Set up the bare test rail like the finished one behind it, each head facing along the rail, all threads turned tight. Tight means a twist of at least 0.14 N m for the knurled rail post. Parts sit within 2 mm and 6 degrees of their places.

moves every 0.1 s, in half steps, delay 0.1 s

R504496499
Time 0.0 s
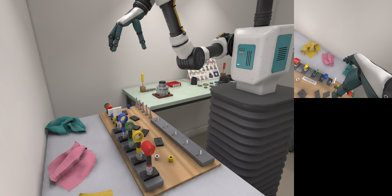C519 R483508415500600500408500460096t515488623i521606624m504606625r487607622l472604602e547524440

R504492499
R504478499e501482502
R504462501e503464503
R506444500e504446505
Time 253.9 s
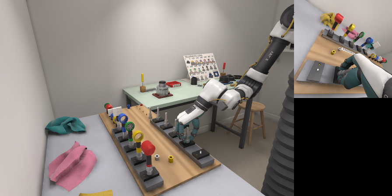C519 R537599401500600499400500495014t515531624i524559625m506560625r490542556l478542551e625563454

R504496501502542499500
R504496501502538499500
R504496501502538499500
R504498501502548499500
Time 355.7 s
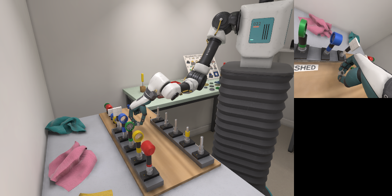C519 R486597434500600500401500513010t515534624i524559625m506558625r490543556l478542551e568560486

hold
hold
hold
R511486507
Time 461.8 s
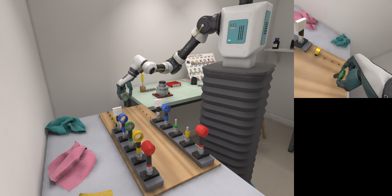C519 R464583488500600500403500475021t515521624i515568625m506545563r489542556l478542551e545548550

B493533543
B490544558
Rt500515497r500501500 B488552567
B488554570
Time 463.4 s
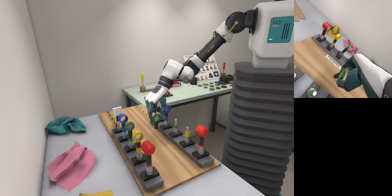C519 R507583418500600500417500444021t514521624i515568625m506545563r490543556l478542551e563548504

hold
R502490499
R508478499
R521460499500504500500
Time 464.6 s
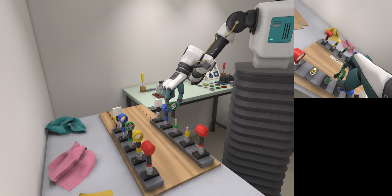C519 R526569418500600499411499454021t514521624i515568625m506545563r490543556l478542551e572556499

hold
R504500501
hold
R504498499
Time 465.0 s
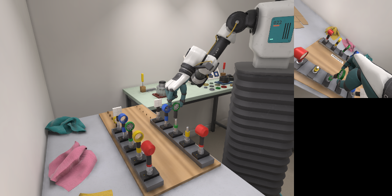C519 R528570418500600500410500455021t514521624i515568625m506545563r490543556l478542551e574558497

hold
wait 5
R504500499
R506504498500502500500
R506508500500504500500
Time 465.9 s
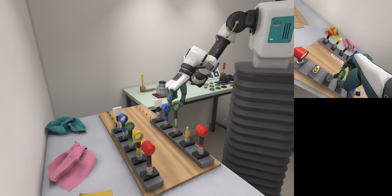C519 R528570418500600500411500455021t514521624i515568625m506545563r490543556l478542551e575558497

R506506500
R504504499
R504504499
R502508499
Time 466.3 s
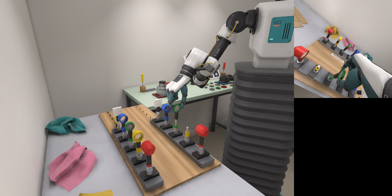C519 R529572418500600500410500457021t514521624i515568625m506545563r490543556l478542551e577559496

R502510499
R502510499
R502510499
R502510499
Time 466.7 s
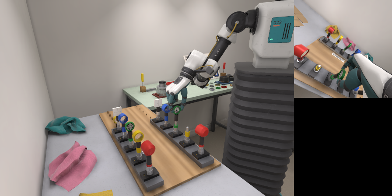C519 R529574418500600500410500457021t514521624i515568625m506545563r490543556l478542551e578560497

R502510499
R504508499
R503510497
R503510497
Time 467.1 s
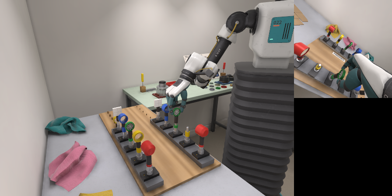C519 R529577419500600500410500457021t514521624i515568625m506545563r490543556l478542551e579560497

R502510499
R502508499
R502506499
hold
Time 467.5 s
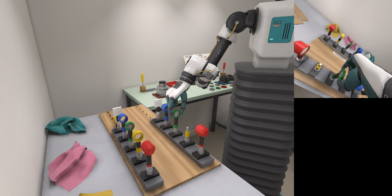C519 R529579418500600500410500457020t514521624i514569625m506545563r490543556l478542551e580561497

Rt503515497
hold
hold
Rt501510498i501491498
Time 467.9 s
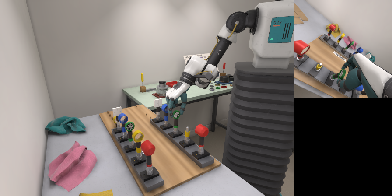C519 R529579418500600500410500457020t514521624i514569625m506545563r490543556l478542551e581561497

Rt500502500i501498500
Rt499498500i500502500
Rt499496500i500503500
Rt500493500i500508500m500500501r500499501l500500501
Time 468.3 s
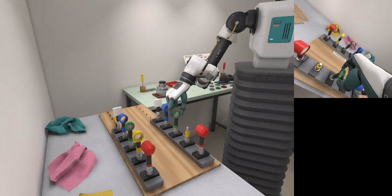C519 R529579418500600500410500457022t514520624i515570626m506545563r490543556l478542551e581561497

Rt500488500i500514500m500499505r500498503l501498503
Rt501492500i500511500m500499506r500498506l501497504
Rt501496500i500506500m500500506r500500505l500499504
Rm500500506r500500503l500500502
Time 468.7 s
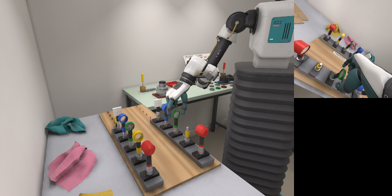C519 R529580418500600500410500457038t514510624i514583626m506544567r490541559l478540554e581561497

Rm500500505r500500502l500500502
Rm500499504r500500502
Rr500500502l500500502
R502496499i501499500r500500502l501500502
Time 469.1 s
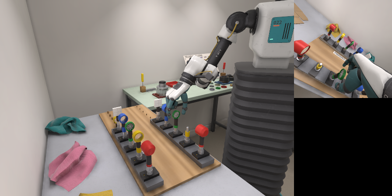C519 R529579418500600500410500457039t515510624i514584626m506544574r490541563l478540557e581561497

R502494499r500500502
R502486499
R504470499r500499501l500499501
R502456499r500499501
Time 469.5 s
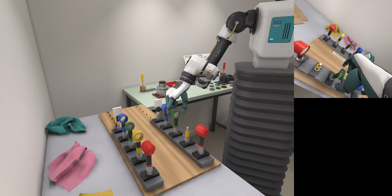C519 R529578418500600500410500457038t515510624i515583626m506543574r490541565l479540559e580561497

R496456501500502500500
R484466508500508500500
R465478516500518500500l501500500
R444486526500530500500
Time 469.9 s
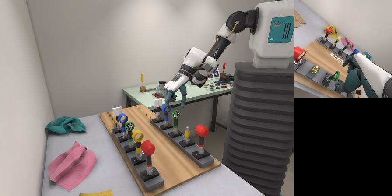C519 R528571419500600500409500459038t515510624i515583626m506543574r490540566l478539559e575558497

R418492539500542500500
R399494550500550500500
R385496560501554502500
R378496564501556502500
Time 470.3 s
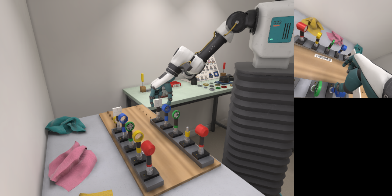C519 R509570428501600500401501489038t515510624i515583626m506543574r490540566l479539559e563548502

R378496564500550500500
R379498566500542500500
R377506567501528502500
R379518566501504502500
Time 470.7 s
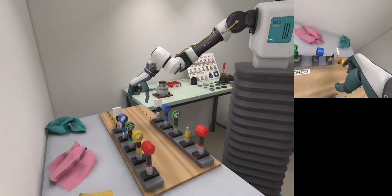C519 R484570441501600500402501521038t515510624i515583626m506543574r490540566l479539559e552536505

R386540557501466502500
R401556543501438502500
R427566528501426502500
R451566511499426503500
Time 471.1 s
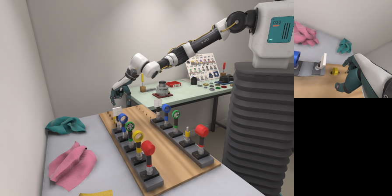C519 R462579452501600500400501497038t515510624i515583626m506543574r490540566l479539559e547528508

R473554501499440503500
R484542497499454504500
R494524496499472503500
R499512498501484502500
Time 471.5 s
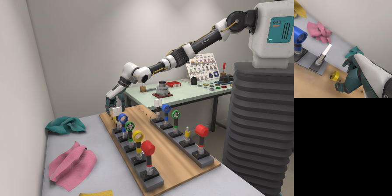C519 R456590453500600500408500460038t515510624i515583626m506543574r490540566l479539559e547529505

R504504499
hold
hold
hold
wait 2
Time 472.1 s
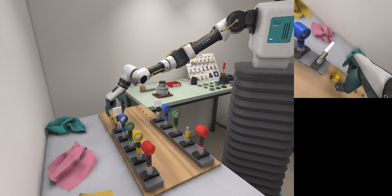C519 R455591453500600500410500457038t515510624i515583626m506543574r490540566l479539559e547530503

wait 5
R506502500500498500500t500505500i500496500
R506512498
R506528498i500496500
R504538499t500504500i500495500
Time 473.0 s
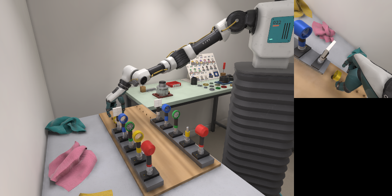C519 R456593452500600500410500456032t515514624i515580626m506543574r490540566l479539559e548531503

R504536501t500504500i500495500
R504522499i500494500
R504508501t500504500i500494500
Rt500504500i500494500
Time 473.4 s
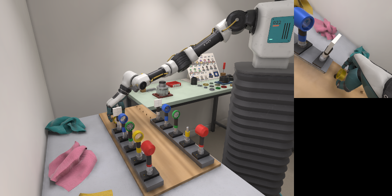C519 R456600452500600500410500456026t515518624i516574626m506543574r490540566l479539559e549535498

Rt500504500i500494500
Rt500504500i500493500
Ri500495498
R504496499t501509498i501490497m500500498r500500498l500501498
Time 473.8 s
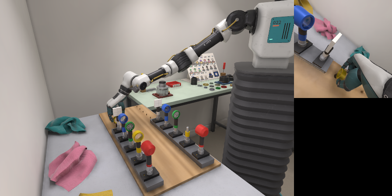C519 R456600452500600500410500456021t515520625i515570626m506543574r490540566l479539559e549535498

Rt501515497i502486496m500500497r500500497l501500497
Rm500500497
Rt501516497i502486497m500500497r500500497l501500497
Rm500500497r500500497
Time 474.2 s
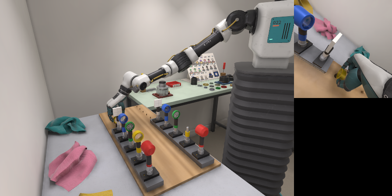C519 R456600452500600500410500456020t515521624i516568625m506543571r490540563l479539557e549535498

Rm500500497l500500498
R503490501i501486496m500500497r500500497l500500498
R503480501
R503460501m500500497r500501497l500501498
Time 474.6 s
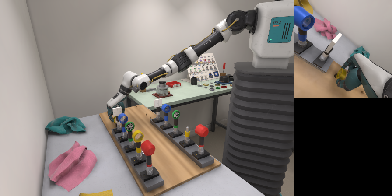C519 R456599452500600500410500456020t515521625i516568625m506543567r490540560l479539554e549535498

R503434501500502500500
R508412497500512500500
R518398491500526500500m500501498r500501498l500501499
R538398474500536500500
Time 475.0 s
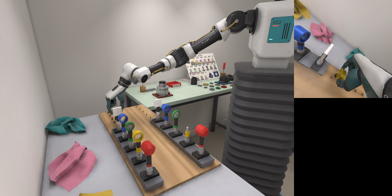C519 R456587452500600500408500461020t515521625i515568625m506543565r490541558l479540552e547529505

R562406453500538500500
R587428433500532500500m500501499r499501499l500501499
R602454422500524500500
R612474414499516498500
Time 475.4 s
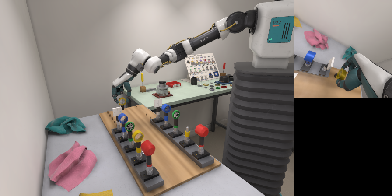C519 R466572444499600500402500481020t515521625i515568625m506545563r490542556l478541551e545523510

R617486410499510498500
R619492409499502498500
R619498411499496498500
R622498414499490498500
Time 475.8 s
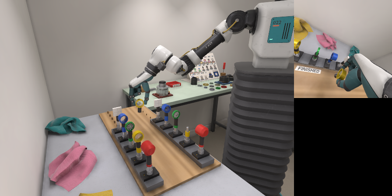C519 R492568425500600500401500488021t515521625i515568625m506545563r490542556l478542551e554540498

R624498418502484499500
R624498424502478499500
R628498429500474500500
R616498444500472500500
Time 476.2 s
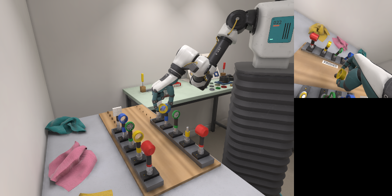C519 R513568411500600500402500479021t515521625i515568625m506545563r490542556l478542551e572557478

R601502456500472500500
R577508471499474498500
R555516483499480498500
R531514491500488500500
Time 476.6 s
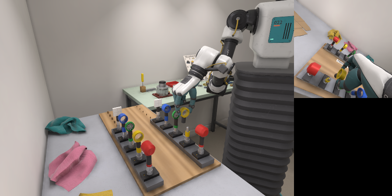C519 R535570401500600500409500459021t515521625i515568625m506545563r490542556l478542551e591564468

R518510496500494500500
hold
R506500498
hold
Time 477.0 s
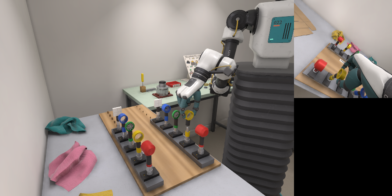C519 R537572400500600500410500456021t515521625i515568625m506545563r490542556l478542551e596565468

hold
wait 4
R501498502
hold
hold
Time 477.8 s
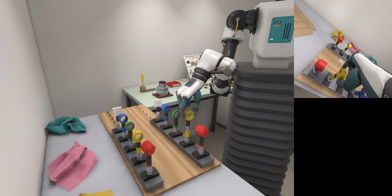C519 R537572400500600500410500456021t515521625i515568625m506545563r490542556l478542551e596565468

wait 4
R504498499
R504502501
R505506502
R505508502
R504506501
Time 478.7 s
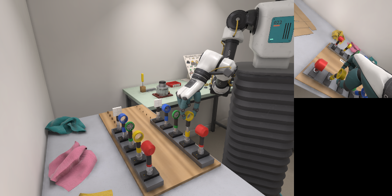C519 R538573400500600500410500456021t515521625i515568625m506545563r490542556l478542551e596565469

R503506501
R503506501
R502508499
R502510499
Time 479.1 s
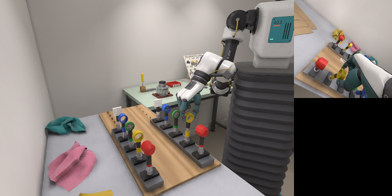C519 R538575401500600500410500456021t515521625i515568625m506545563r490542556l478542551e597566470

R502510499
R503508501
R502508499
R504508499
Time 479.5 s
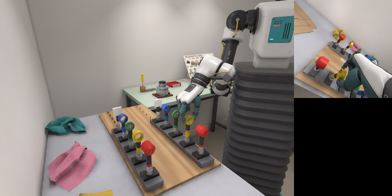C519 R538577401500600500410500456021t515521625i515568625m506545563r490542556l478542551e598566471

R504508499
R503504501
R503502501
hold
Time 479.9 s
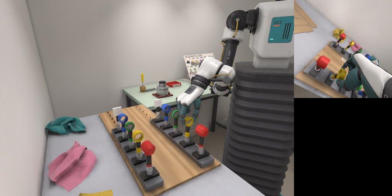C519 R538579401500600500410500456021t515521625i515568625m506545563r490542556l478542551e598566472

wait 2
Rt501510498i501492498
Rt500502500i500499500
Rt500498500i500502500
Rt500496500i500503500
Rt500492500i500508500m500499502r500499502l500499501
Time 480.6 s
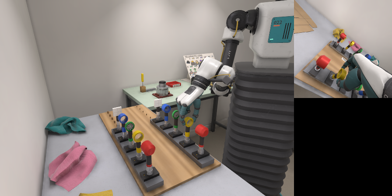C519 R538579401500600500410500456022t515520625i515570626m506545563r490542556l478542551e598566472

Rt500481499i500522499m500499505r501497503
Rt501476500i500530499m500498507r500499506l501498505
Rt500477499i500526498m500499507r500499504l501499503
Rt500484498i500515498m500500506r500500503l501499506
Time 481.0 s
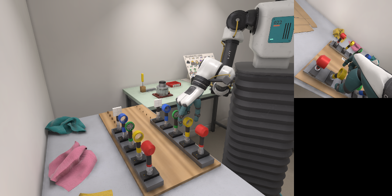C519 R538579401500600500410500456049t515503625i515591626m506544567r490540559l478541553e598566472

Rt500493498r500501504
Rm500500503l501499504
Rr500501503l500500502
Rm500500501r500500502
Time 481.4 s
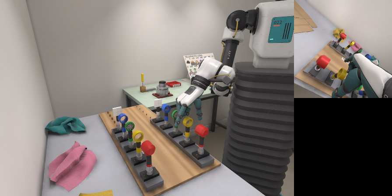C519 R538579401500600500410500456071t515488623i515606623m506544573r490541564l479539558e598566472

hold
Rr500499501
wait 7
R502496499
R502494499
R502486499
R503470501
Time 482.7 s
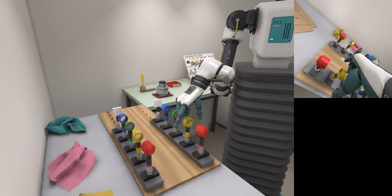C519 R538579401500600500410500456071t515488623i515606624m506543574r490540566l478539559e598566472

R508448504
R517424507
R533412514
R550414523
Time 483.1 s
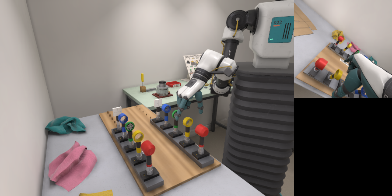C519 R539570401500600500410500456071t515488623i515606624m506543574r490540566l478539559e597565468

R556430527
R551448524
R538470516
R522484509
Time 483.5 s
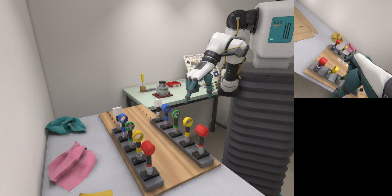C519 R548556406500600499410500456072t515488623i515606624m506543574r490540566l478539559e604565461

R510492505
hold
R504496501
hold
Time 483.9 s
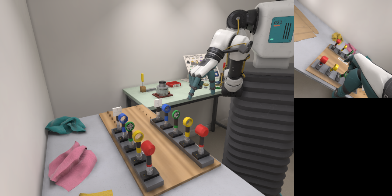C519 R551555407500600500410500456072t515488623i515606624m506543574r490540566l478539559e606564459

hold
hold
hold
hold
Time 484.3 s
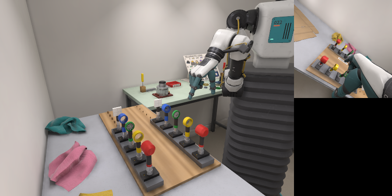C519 R551554407500600500410500456072t515488623i515606624m506543574r490540566l478539559e607564459

hold
hold
hold
hold
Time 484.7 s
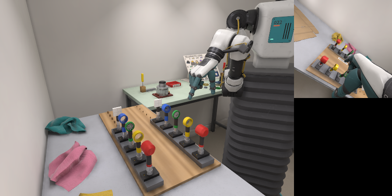C519 R551554407500600500410500456072t515488623i515606624m506543574r490540566l478539559e607564459

hold
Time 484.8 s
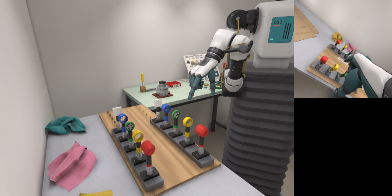C519 R551554407500600500410500456072t515488623i515606624m506543574r490540566l478539559e607564459

hold
hold
hold
hold
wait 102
done
